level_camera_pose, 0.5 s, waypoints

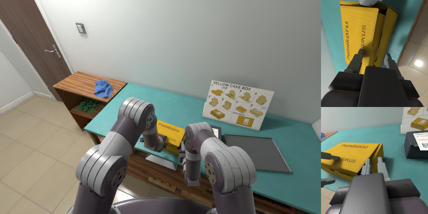R 150 740 446, 0 26 96, 100 2 0, 20. L 16 741 458, 24 82 52, -34 57 -75, 60. Base. Camera 1632, 0 69 73, 100 0 0
R538685361500526596600502500020 L504685365524582552466557425060 B500500500

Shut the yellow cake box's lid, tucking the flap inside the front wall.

R538687361500530595600500500020 L504688364524582552466557425060
